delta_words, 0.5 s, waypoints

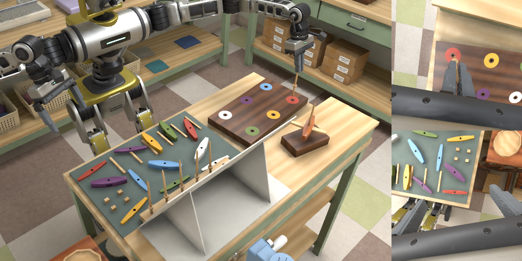R -362 687 828, 33 93 -17, -45 0 -89, 110. L 393 777 1221, 15 98 -16, -76 0 -65, 5. Base. Camera 964, 0 67 74, 100 0 0

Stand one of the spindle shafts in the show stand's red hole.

R right 0 L right 4 down 10 away 3 tipaway 0 close 5 B500500500
